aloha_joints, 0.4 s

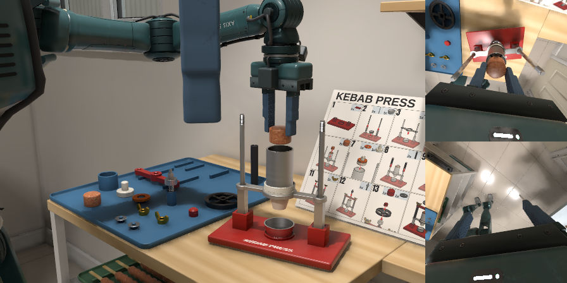R joints -19 122 33 112 -58 88 -145, 378 -325 383, 0 0 -100, 0 -100 0, 110. L joints 80 39 -73 85 -98 100 85, 526 216 236, 0 0 -100, 65 -76 0, 41. Torso joints 477. Base. Camera 376 -652 425, 3 97 -24, 100 -3 -2
[1.403, 0.681, -1.280, 1.487, -1.717, 1.740, 1.482, 0.37, -0.332, 2.136, 0.570, 1.947, -1.014, 1.530, -2.523, 1.00, 0.477, 0.000, 0.000, 0.000]

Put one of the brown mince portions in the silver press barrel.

[1.397, 0.681, -1.283, 1.486, -1.721, 1.732, 1.481, 0.33, -0.332, 2.136, 0.570, 1.947, -1.014, 1.530, -2.523, 1.00, 0.477, 0.000, 0.000, 0.000]
